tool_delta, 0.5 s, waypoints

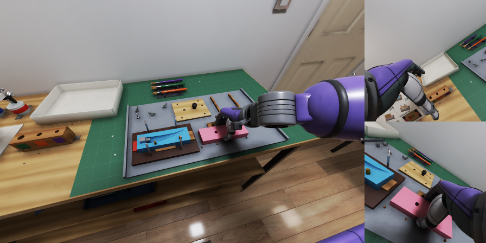R 152 388 302, -6 100 -2, -24 0 97, 50, tips 16 15 124, 20 80 125, 4 80 125, -13 80 122. L -433 96 202, 0 100 0, 24 0 -97, 96, tips 15 12 123, 21 -106 124, 4 -106 125, -13 -107 122. Base. Head -14 48. Camera 424, 0 74 67, 100 0 0

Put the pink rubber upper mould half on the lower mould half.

R503500460500500500486t502534491i500478496m500488497r500496500 L500500500
